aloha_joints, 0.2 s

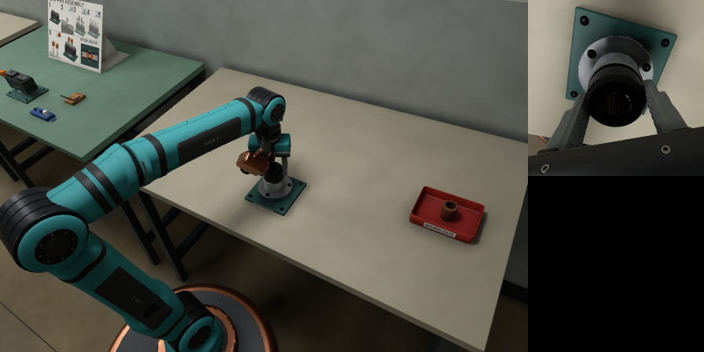R joints 6 -17 118 0 79 141, 479 -42 95, 0 0 -100, 55 -84 0, 57. Camera -106 -589 881, 50 50 -71, 62 -78 -11
[0.098, -0.290, 2.058, -0.001, 1.375, 2.464, 0.52]

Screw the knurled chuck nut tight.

[0.100, -0.289, 2.057, -0.002, 1.376, 2.480, 0.42]
